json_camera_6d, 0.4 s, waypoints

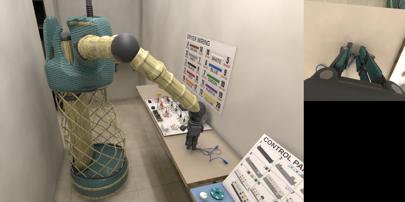R 221 249 1088, -7 90 44, -5 -44 89, 22. Base. Camera 1589, 3 -89 -45
{"arm": {"position": [0.221, 0.249, 1.088], "rotation": [-0.997, -0.037, -0.073, -0.049, -0.444, 0.894], "gripper": 0.022}, "base": [0.000, 0.000, 0.000]}

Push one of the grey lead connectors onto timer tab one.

{"arm": {"position": [0.213, 0.264, 1.094], "rotation": [-0.992, -0.035, -0.120, -0.092, -0.447, 0.890], "gripper": 0.022}, "base": [0.000, 0.000, 0.000]}
